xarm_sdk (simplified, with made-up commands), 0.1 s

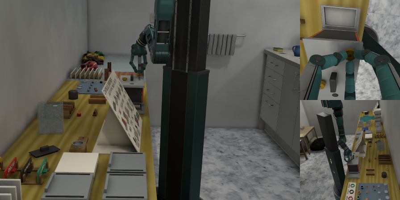R -83 -311 195, 0 1 -100, -33 95 1, 16, tips 0 -16 153, 16 9 154, -13 8 153. Base. Camera 1470 1143 620, -72 -63 -27, -66 75 3
arm.set_servo_cartesian([-83.2, -311.1, 195.2, 179.4, 0.0, -161.0])
arm.set_gripper_position(91)
arm.move_thumb(0.0, -15.5, 152.5)
arm.move_index(15.7, 9.1, 153.9)
arm.move_middle(-13.0, 7.5, 152.6)
base.move(0.0, 0.0, 0.0)

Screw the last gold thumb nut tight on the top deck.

arm.set_servo_cartesian([-83.9, -311.5, 190.2, 179.8, 0.0, -133.9])
arm.set_gripper_position(85)
arm.move_thumb(0.0, -15.8, 152.6)
arm.move_index(14.1, 8.0, 152.8)
arm.move_middle(-13.5, 7.2, 152.5)
base.move(-0.2, 0.0, 0.0)
